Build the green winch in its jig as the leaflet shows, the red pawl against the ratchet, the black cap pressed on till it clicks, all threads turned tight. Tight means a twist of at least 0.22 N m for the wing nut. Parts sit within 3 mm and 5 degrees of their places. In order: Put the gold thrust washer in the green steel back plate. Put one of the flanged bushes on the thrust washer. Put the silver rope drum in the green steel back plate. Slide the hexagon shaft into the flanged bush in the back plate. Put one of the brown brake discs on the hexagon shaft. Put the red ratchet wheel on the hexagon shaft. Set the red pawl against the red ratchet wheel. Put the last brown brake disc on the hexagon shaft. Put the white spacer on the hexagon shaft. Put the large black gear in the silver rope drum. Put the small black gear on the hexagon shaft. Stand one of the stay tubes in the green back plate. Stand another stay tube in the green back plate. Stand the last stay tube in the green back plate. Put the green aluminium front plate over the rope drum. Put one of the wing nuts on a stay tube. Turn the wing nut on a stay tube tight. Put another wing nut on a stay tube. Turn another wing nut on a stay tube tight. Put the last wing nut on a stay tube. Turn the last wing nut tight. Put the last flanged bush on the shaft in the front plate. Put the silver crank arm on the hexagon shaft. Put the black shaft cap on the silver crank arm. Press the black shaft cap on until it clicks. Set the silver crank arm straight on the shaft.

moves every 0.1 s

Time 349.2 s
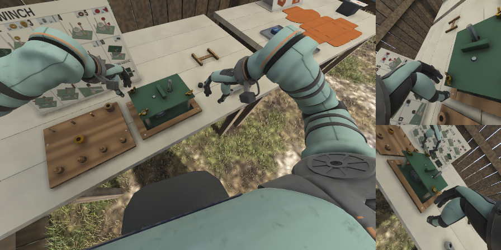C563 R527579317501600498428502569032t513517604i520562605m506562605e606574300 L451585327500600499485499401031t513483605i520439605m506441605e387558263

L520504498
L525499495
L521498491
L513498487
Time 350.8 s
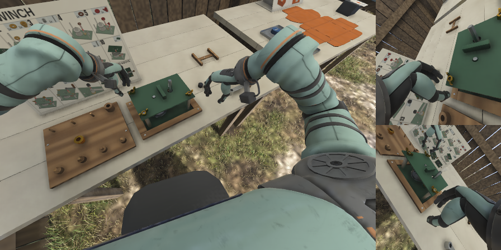C563 R526579317501600498428502569032t513517604i520562605m506562605e606574300 L450583327500600500485500401032t513483605i520439605m505439605e386557263

hold
hold
hold
hold
L501505500
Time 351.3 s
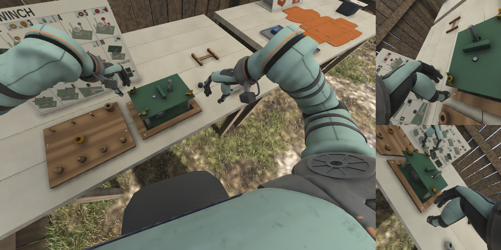C563 R526579317501600498428502569032t513517604i520562605m506562605e606574300 L450583327500600500485500401032t513483605i520439605m505439606e386557263

L504510501
L514507500
L523501497
L522499493
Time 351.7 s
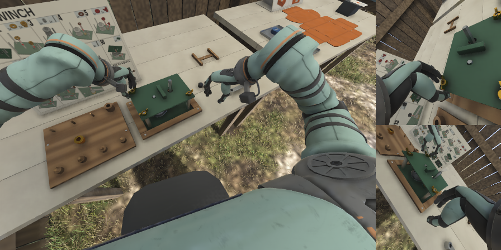C563 R527579317501600498428502569032t513517604i520562605m506562605e606574300 L456587327500600500485500401032t513483605i519439605m505439606e390559266

L518499489
L509498485
L501498483m501501499
L494498484
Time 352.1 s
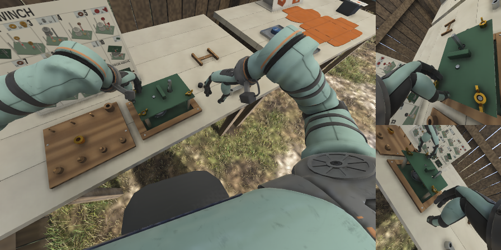C563 R526579317501600498428502569032t513517604i520562605m506562605e606574299 L460587322500600500485500401034t513483605i520439605m505435606e390558266

L489497488m501505499e491503489
L490492493m500506498
L490487501m499506498
L483490515m499505499
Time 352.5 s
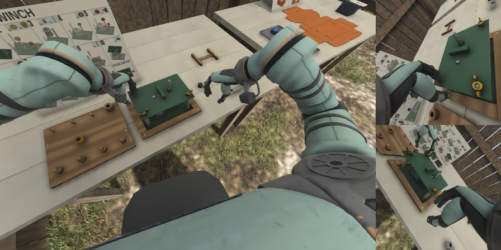C563 R526579317501600498428502569032t513517604i520562605m506562605e606574300 L456584319500600500485500401032t513483605i520439605m506439605e387557264

L477497526
L485505520m499499501
L498510508
L514507500m500498500
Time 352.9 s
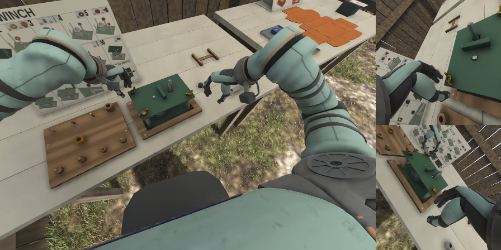C563 R527579317501600498428502569032t513517604i520562605m506562605e606574300 L451586327500600499485499401031t513483605i520439605m505440605e387559263

L525501496
L523498493m500499500
L517499489i501500500
L509499485
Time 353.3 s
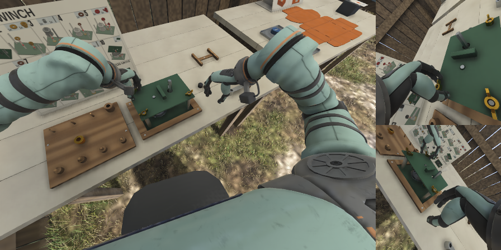C563 R526579317501600498428502569032t513517604i520562605m506562605e606574300 L459587325500600500485500401033t513483605i520438605m505437605e391559267

L502498483
L494498484m501503500
L489497488
L489492493m500506499
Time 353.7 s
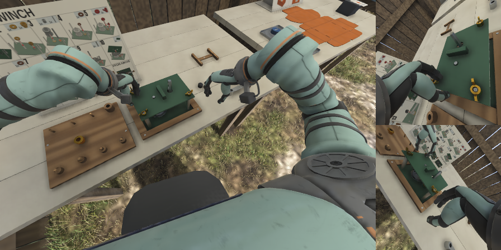C563 R526579317501600498428502569032t513517604i520562605m506562605e606574300 L458587319500600500485500401034t513483605i520438605m507434606e388558264

L489487500m499507498
L483490515
L478497527m499503499e500507498
L485506520m499499500
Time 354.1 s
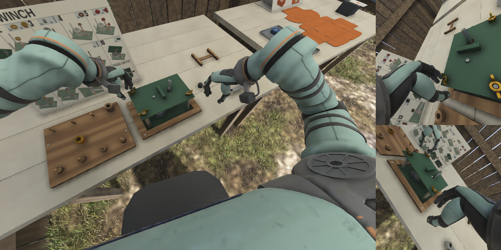C563 R526579317501600498428502569032t513517604i520562605m506562605e606574300 L451584325500600499485500401031t513483605i520438605m506441604e387557263

L498510508m500498501
L514506500m500497501
L524501496
L523499493
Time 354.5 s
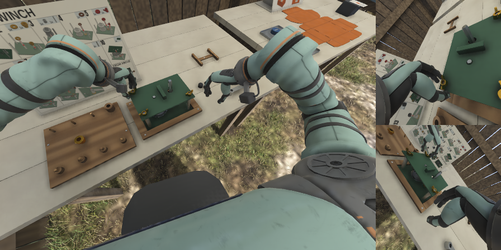C563 R527579317501600498428502569032t513517604i520562605m506562605e606574300 L456587327500600500485500401032t513483605i520438605m505439605e390560266

L517499490
L509498485
L501498483
L494498484m500503499
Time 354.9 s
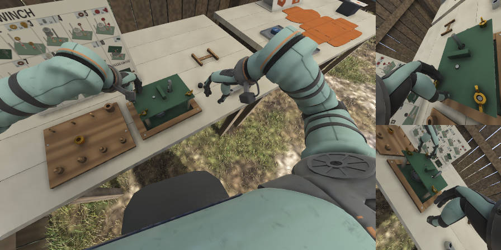C563 R526579317501600498428502569032t513517604i520562605m506562605e606574299 L460587322500600500485500401034t513483605i520438605m505435606e390559266

L489498487m500505499
L489492493m500506499
L489487501m499507499
L483489515
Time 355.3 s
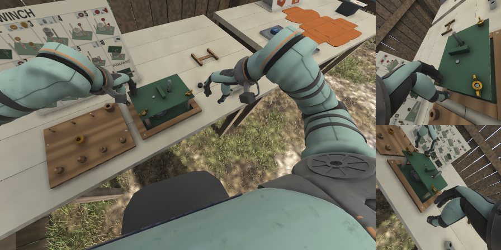C563 R526579317501600498428502569032t513517604i520562605m506562605e606574300 L456585319500600500485500401032t513483605i520438605m506439605e387557264

L478497527m499503499
L485506521m500499500
L498510508m500498500
L514506500m500497501
